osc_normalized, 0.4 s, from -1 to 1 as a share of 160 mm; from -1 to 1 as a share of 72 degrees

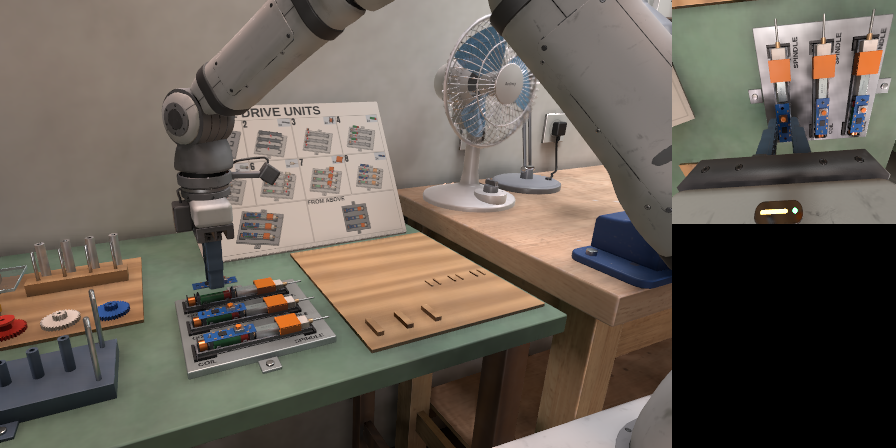R 502 390 893, 0 0 -100, -100 -7 0, 18. Camera -95 420 1172, 89 -32 -33, -34 -94 0

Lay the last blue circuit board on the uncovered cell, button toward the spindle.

[-0.001, 0.006, -0.029, 0.000, 0.000, 0.000, 1.00]
